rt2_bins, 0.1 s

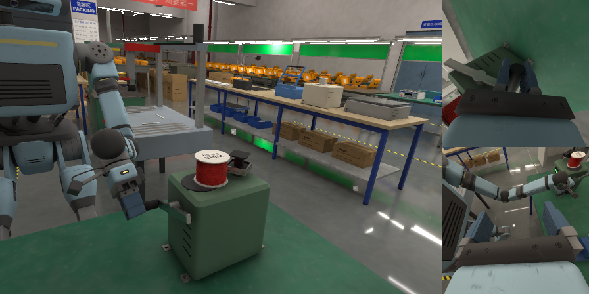R 427 -115 441, 5 96 -27, 100 -6 0, 94. L 779 220 122, 60 16 -78, -79 0 -61, 22. Camera 1312 87 473, -78 53 -33, 54 84 6

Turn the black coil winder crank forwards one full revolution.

0 128 128 128 128 128 128 0 128 128 141 128 128 128 212
